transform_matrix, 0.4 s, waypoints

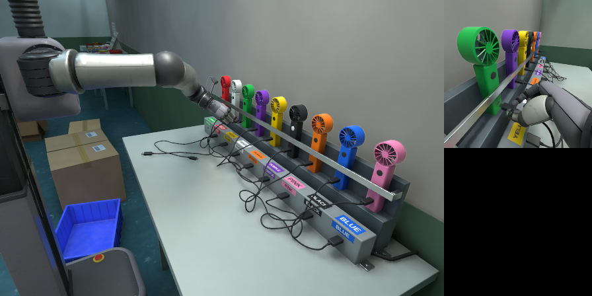R 627 -127 924, 73 -4 -69, -6 -100 0, 3, tips 14 28 104, 14 50 105, 6 37 57, -8 35 50. Base. Camera 107 -941 1269, 45 78 -43, 87 -49 1
matrix: 0.686 -0.055 0.726 0.627 -0.041 -0.998 -0.037 -0.127 0.727 -0.004 -0.687 0.924; gripper: 0.003; thumb: 0.014 0.028 0.104; index: 0.014 0.050 0.105; middle: 0.006 0.037 0.057; ring: -0.008 0.035 0.050
base: 0.000 0.000 0.000

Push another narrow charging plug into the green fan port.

matrix: 0.662 -0.116 0.741 0.629 -0.070 -0.993 -0.093 -0.127 0.747 0.010 -0.665 0.925; gripper: 0.000; thumb: 0.014 0.033 0.103; index: 0.014 0.045 0.104
